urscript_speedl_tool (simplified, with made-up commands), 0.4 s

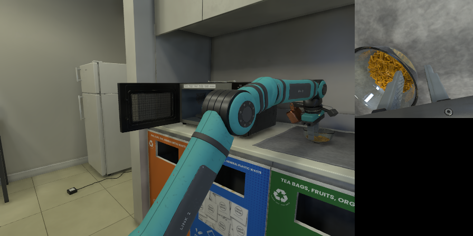R 638 240 870, 23 96 14, -82 27 -51, 34. Base. Camera 1187, 0 17 98, 100 1 0

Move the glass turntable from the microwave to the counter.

speedl(in_tool([-0.001, 0.002, -0.056, 0.01, 0.00, 0.00]), a=5)
rq_move(175)
set_base([0.000, 0.000, 0.000])
